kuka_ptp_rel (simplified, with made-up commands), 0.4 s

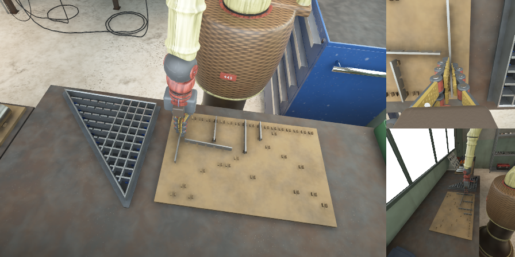R joints 16 20 54 97 0 8 -24, 424 -116 46, 0 0 -100, 13 -99 0, 3. Torso joints 384. Camera 856 15 714, -55 -11 -83, -26 97 4

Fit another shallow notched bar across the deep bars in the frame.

PTP_REL {A1 -0.04, A2 -1.53, A3 -0.49, A4 1.14, A5 0.01, A6 0.87, A7 0.03}
GRIP(0.0)
